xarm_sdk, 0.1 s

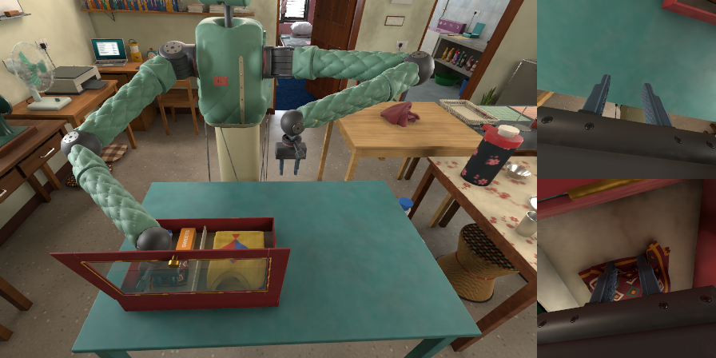R 876 -189 20, 0 -8 -100, 0 -100 8, 30. L 538 237 214, 0 0 -100, 0 -100 0, 45. Base. Camera 1319 102 813, -77 6 -63, 5 100 3
right.set_servo_cartesian([875.8, -189.5, 19.8, 175.3, 0.0, -0.1])
right.set_gripper_position(229)
left.set_servo_cartesian([538.1, 237.0, 213.7, 179.9, 0.0, 0.0])
left.set_gripper_position(346)
base.move(0.0, 0.0, 0.0)

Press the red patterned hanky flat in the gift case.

right.set_servo_cartesian([876.3, -192.8, 20.3, 175.2, 0.0, -0.1])
right.set_gripper_position(267)
left.set_servo_cartesian([538.0, 237.1, 213.8, 179.9, 0.0, 0.0])
base.move(0.1, 0.0, 0.0)
